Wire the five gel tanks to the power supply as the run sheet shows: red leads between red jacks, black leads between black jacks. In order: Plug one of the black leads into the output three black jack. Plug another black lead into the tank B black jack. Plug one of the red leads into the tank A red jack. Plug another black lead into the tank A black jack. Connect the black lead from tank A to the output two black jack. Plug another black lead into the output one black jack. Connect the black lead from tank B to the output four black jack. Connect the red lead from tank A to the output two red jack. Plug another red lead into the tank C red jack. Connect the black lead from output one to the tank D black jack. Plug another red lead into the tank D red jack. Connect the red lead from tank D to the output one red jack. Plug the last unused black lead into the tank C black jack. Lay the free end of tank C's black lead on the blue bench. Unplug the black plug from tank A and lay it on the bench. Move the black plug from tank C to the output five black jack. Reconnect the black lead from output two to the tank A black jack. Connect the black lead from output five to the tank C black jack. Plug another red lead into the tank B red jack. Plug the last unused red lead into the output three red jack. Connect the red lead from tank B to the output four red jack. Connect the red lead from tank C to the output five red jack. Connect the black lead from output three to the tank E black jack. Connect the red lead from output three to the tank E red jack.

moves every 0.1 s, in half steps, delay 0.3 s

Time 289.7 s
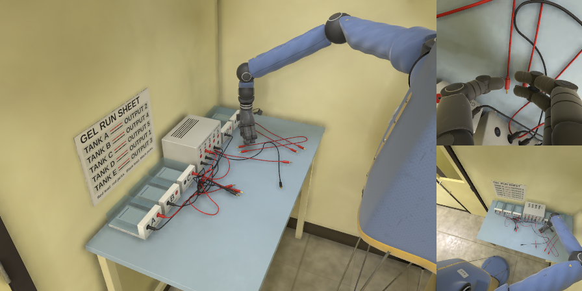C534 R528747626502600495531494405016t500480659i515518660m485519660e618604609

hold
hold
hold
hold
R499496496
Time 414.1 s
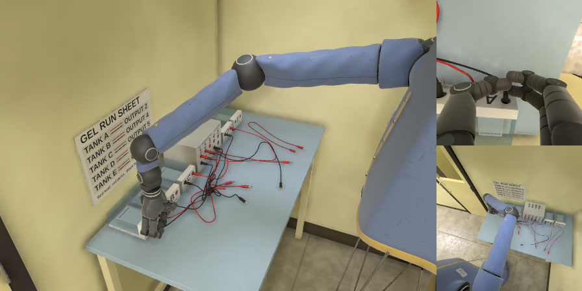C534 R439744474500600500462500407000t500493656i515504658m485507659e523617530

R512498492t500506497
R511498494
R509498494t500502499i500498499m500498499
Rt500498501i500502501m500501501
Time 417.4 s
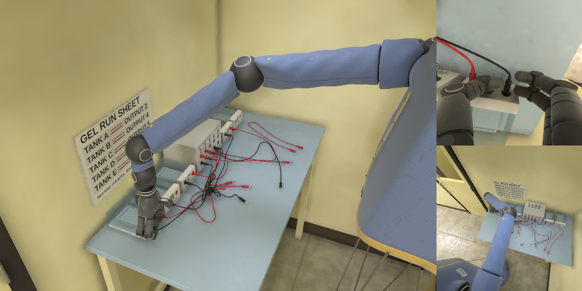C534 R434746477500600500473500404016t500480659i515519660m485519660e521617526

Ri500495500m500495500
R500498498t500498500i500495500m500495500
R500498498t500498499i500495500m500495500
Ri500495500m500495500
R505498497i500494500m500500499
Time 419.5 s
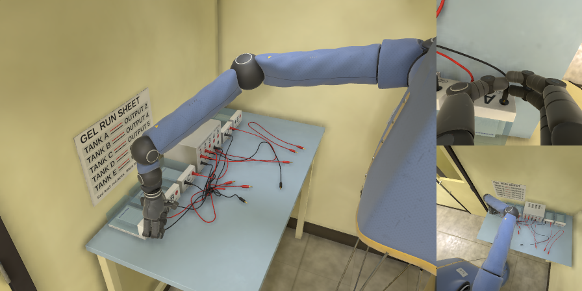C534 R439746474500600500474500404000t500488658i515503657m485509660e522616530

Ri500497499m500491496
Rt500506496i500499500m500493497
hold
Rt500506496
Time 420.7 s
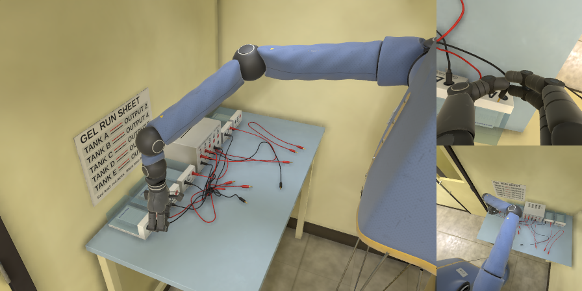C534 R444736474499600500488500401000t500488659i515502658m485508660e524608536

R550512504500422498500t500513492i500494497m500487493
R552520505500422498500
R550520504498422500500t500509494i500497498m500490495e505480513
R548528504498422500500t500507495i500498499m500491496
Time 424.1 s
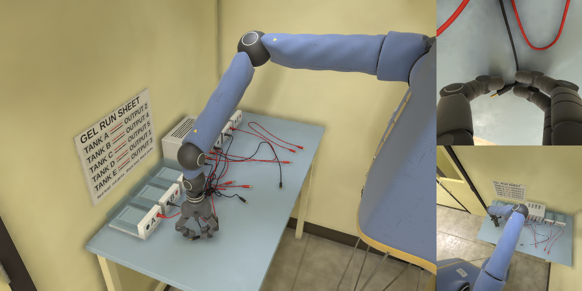C534 R473755478500600500600500508018t500480658i515520660m485519660e528602545

R498430522500518500500i500497500
R495416542500536500500i500496500
R497424563500554498500
R500444580500570498500e545484560
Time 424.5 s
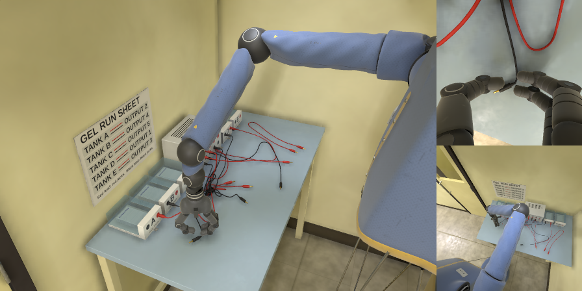C534 R473750479500600500600500508019t500479658i515523660m485519660e529598546

R501464584500578498500e545500558
R500478582500578498500
R496484579500578498500
R490484578500578500500e537514540
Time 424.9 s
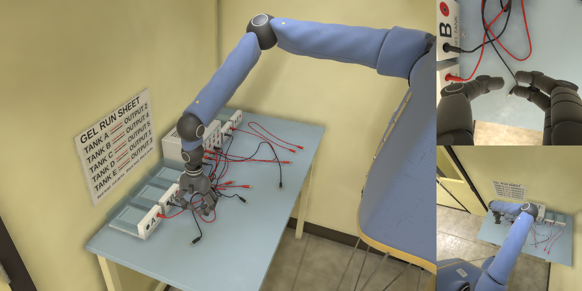C534 R473734493499600500595501468017t500480659i515519660m485519660e538591559

R484484576502578500500
R478486575502578498500
R476490579500576498500
R470490586500576500500
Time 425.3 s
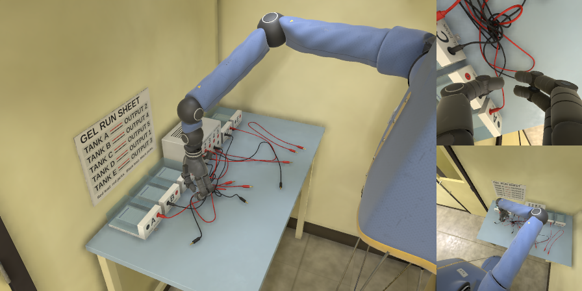C534 R471730511500600499559500419017t500480659i515519660m485519660e548593570

R476516579502570500500
R484548570502562500500e509546504
R490562541502538500500
R498564512
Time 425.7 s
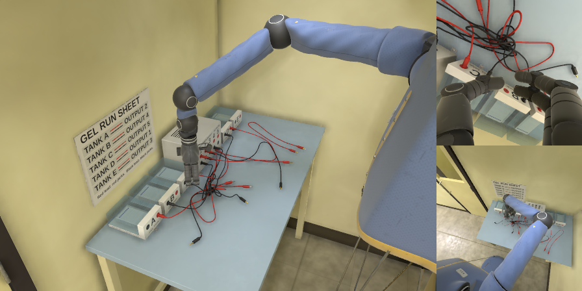C534 R466728530500600499503499400017t500480659i515519660m485519660e554598576

R499552496502500502500
R501536494
R502516498502500502500
hold
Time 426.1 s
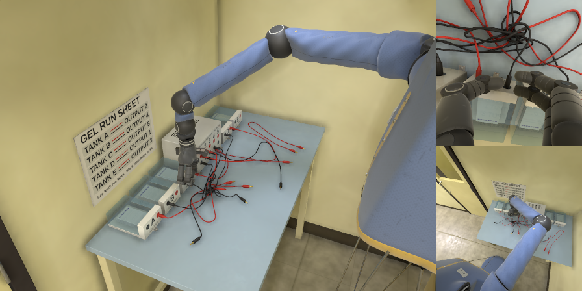C534 R463741540501600499472499404017t500480659i515519660m485519660e554607575

hold
hold
hold
R498498498t500504500i500495500m500495500
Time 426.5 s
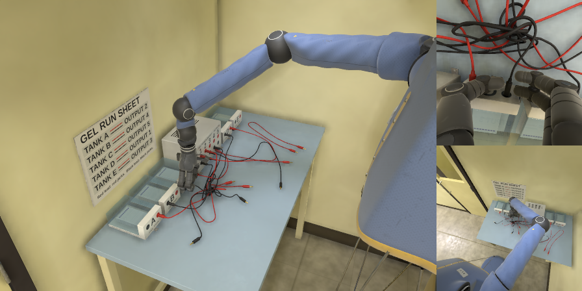C534 R463746540500600500473500404017t500480659i515519660m485519660e555611575

hold
R498496498t500504500i500495500m500495500
Rt500504500i500495500m500495500
Ri500494499m500495500
R503498496t500498500i500494499m500495500
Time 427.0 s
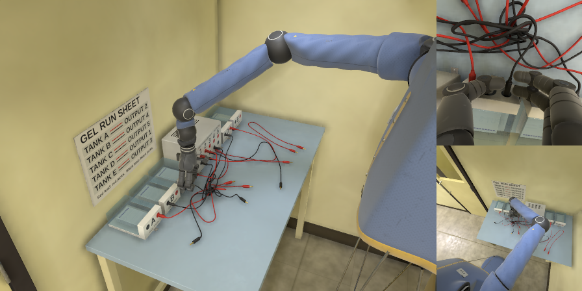C534 R463746540500600500473500404011t500482659i515516660m485516660e554611575

R505498495i500494499m500501500
R507498493i500494499
R511498494i500494499
R511498494i500494499
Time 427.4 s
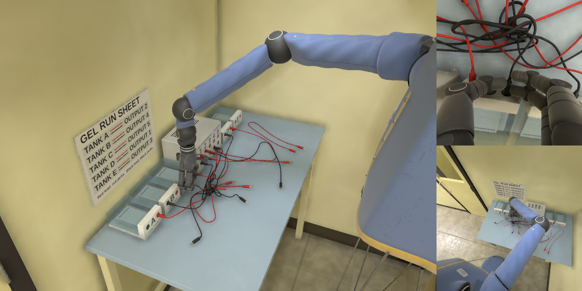C534 R463746540500600500473500404006t500484659i515512661m485512661e554611575

R511498494t500505498i500497498m500497499
R512498492t500510495i500494495m500492496
R512498492t500514492i500490493m500489494
R512498492
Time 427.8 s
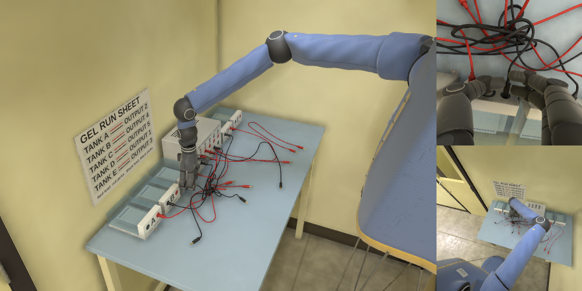C534 R464746540500600500473500404006t500481659i515507661m485513660e555611576

R512498492t500509495i500492496m500492496
R514498491t500510495i500492496m500491496
R516498491t500511495
R516498491t500511494i500491495m500490495
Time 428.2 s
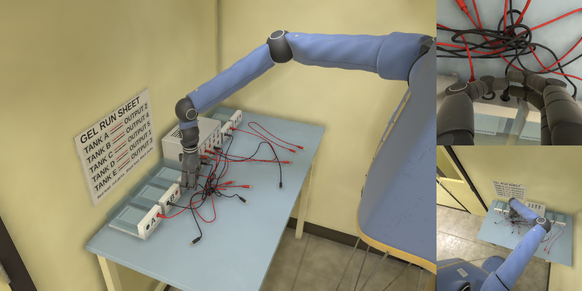C534 R466746539500600500473500404000t500487657i515504659m485510659e556611577

R512496492t500512493m500489495
R509498494i500490494e495496497
Rt500510495i500493496m500491496e496496497
Rt500506497i500495498m500493498
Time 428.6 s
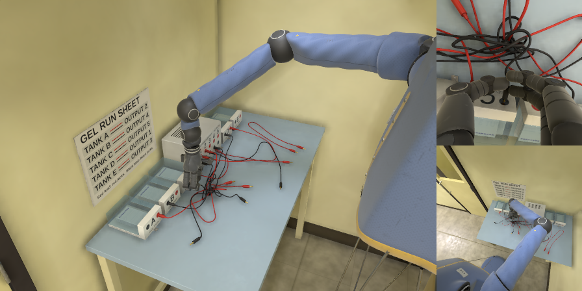C534 R468746538500600500473500404000t500487658i515503659m485510659e557611578

Ri500496498m500494498
Rt500505498m500495498
Rt500503498i500498498m500496498
hold
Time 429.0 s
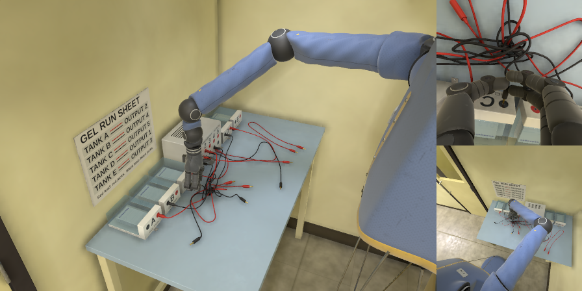C534 R469746537500600500473500404000t500487658i515503660m485509660e557610578

hold
hold
R509474494t500505498i500496498m500495498
R520452494500504500500t500506497m500495497
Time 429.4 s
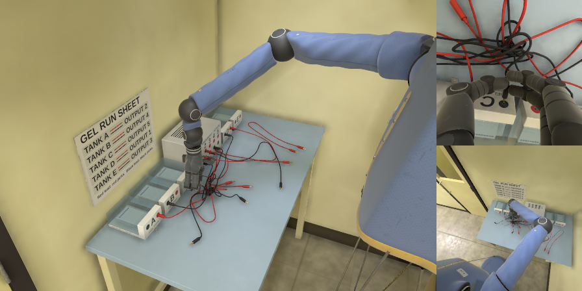C534 R469746537500600500473500404000t500487659i515504660m485509661e558610578

R525442497500520500500i500495497m500494497
R529444498500538498500t500506496
R530454502500548498500t500507496i500494497
R532466504500552500500m500493497
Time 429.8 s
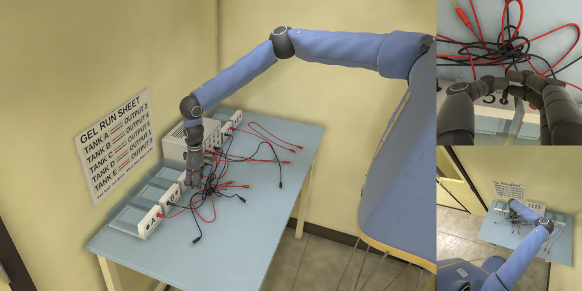C534 R471741537500600500471500404000t500487659i515504660m485509661e560607580

R532478511500554498500t500508495m500493496e529504520
R532484513500556498500i500494496m500492496e527506518
R532488515500556500500t500509495i500493496e532508521
R530490514500554500500m500491495
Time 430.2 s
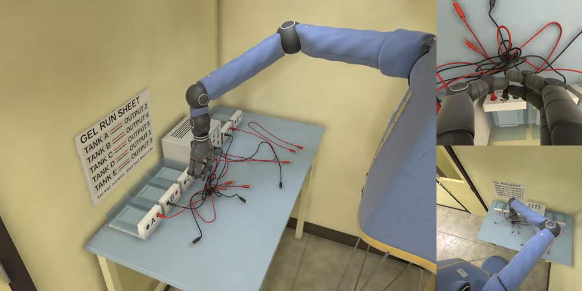C534 R478731538499600500441500419000t500487659i515503660m485509661e567605586

R529490516500554498500t500510494i500493495
R529494518500554498500i500492495e521484515
R527496520500554500500e521482515
R526496522500554500500t500511493m500490494e527500516
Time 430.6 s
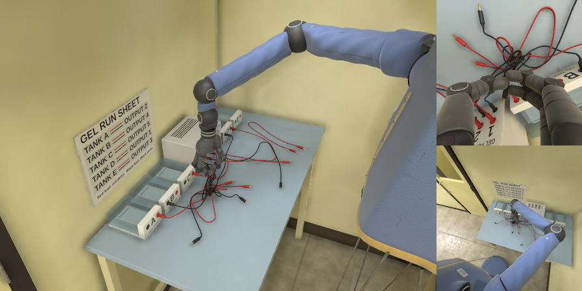C534 R485729542499600500412500452000t500487659i515503660m485509661e574606591

R530502524498554500500t500512493i500491494m500489494e533516517
R529502528500556500500e537518518
R530504533500554500500t500513492e539514518
R530508535500550500500i500490494m500488494
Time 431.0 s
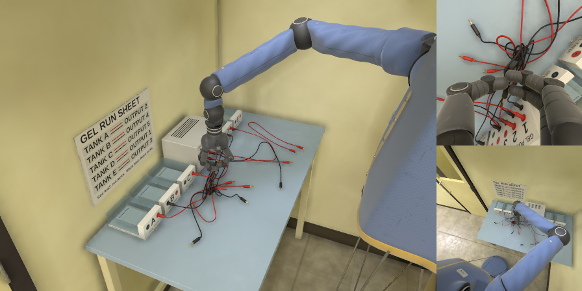C534 R491729547500600500400500492000t500487659i515503660m485509661e580604594

R528506534500536500500t500513491i500490493m500487493
R523504527500518500500t500514491i500489493
R513502515t500513492i500490494m500488493
R504498501500502500500t500509494i500493495m500491495
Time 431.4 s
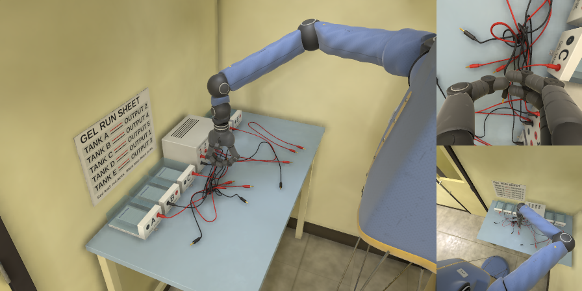C534 R497730554500600500406500534000t500488659i515503660m485509661e589607599

Rt500507496i500495497m500493496
hold
hold
R502498498t500506497i500496498m500494497
